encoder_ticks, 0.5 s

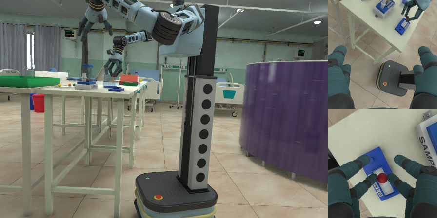R joints 17 97 -33 137 -97 56 -92, 362 -274 887, 21 22 -95, 73 -69 0, 38, tips 19 -27 131, 19 27 131, -19 16 131, -19 -16 131. L joints 53 47 -32 100 -73 88 -110, 479 130 1065, -1 -77 -64, -90 -27 33, 112, tips 19 66 131, 19 -66 131, -19 -66 131, -19 66 131. Torso joints 673. Base. Camera 510 1274 896, -30 -94 -14, -95 30 6
2239,3150,1668,3607,941,2684,1004,38,19,-27,131,19,27,131,-19,16,131,-19,-16,131,2651,2585,1685,3186,1222,3048,793,112,19,66,131,19,-66,131,-19,-66,131,-19,66,131,673,0,0,2048

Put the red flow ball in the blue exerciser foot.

2174,3134,1597,3576,879,2610,867,38,19,-27,131,19,27,132,-19,9,128,-19,-9,128,2651,2585,1685,3186,1222,3048,793,112,19,66,131,19,-66,131,-19,-66,131,-19,66,131,673,0,0,2048
